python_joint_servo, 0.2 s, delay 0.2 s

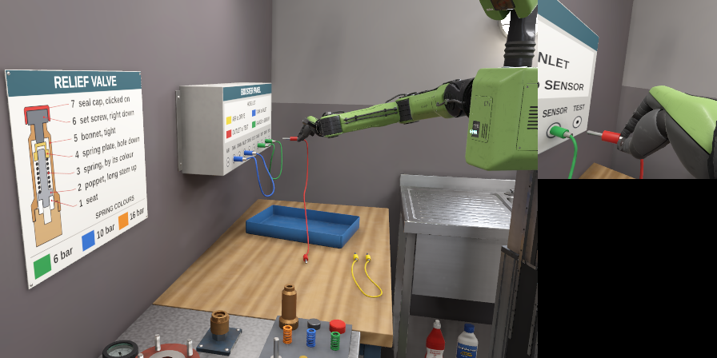R joints -11 81 98 -86 127, 432 -697 362, 39 -62 -68, -25 -78 58, 0, tips 16 37 124, 16 54 126, 6 45 64, -10 43 56. Torso joints 847. Base. Camera 798 1072 599, -13 -97 -22, -99 14 1
arm.servo_j([-0.198, 1.410, 1.711, -1.509, 2.224])
arm.gripper.move(0.000)
arm.move_thumb(0.016, 0.037, 0.124)
arm.move_index(0.016, 0.054, 0.126)
arm.move_middle(0.006, 0.045, 0.064)
arm.move_ring(-0.010, 0.043, 0.056)
torso.move(0.847)
base.move(0.000, 0.000, 0.000)

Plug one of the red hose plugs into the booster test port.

arm.servo_j([0.171, 1.202, 1.390, -1.322, 1.946])
arm.move_thumb(0.018, 0.051, 0.120)
arm.move_index(0.019, 0.039, 0.120)
